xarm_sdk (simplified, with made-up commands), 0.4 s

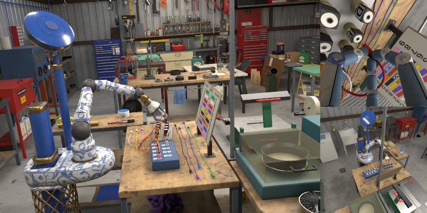R 572 271 1047, 67 -9 -74, 73 -8 67, 8, tips 0 -19 147, 8 0 142, -9 0 143. Base. Camera 471 -1662 1685, 3 96 -27, 100 -6 -7
arm.set_servo_cartesian([572.1, 270.8, 1047.0, 137.6, 0.8, 83.0])
arm.set_gripper_position(50)
arm.move_thumb(0.0, -19.5, 147.1)
arm.move_index(8.1, 0.4, 142.4)
arm.move_middle(-9.1, 0.4, 142.9)
base.move(0.0, 0.0, 0.0)

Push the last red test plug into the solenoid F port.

arm.set_servo_cartesian([570.6, 270.9, 1037.9, 137.0, 1.0, 83.0])
arm.set_gripper_position(49)
arm.move_thumb(0.0, -18.7, 146.9)
arm.move_index(-8.8, -2.7, 132.4)
arm.move_middle(7.9, -2.3, 133.0)
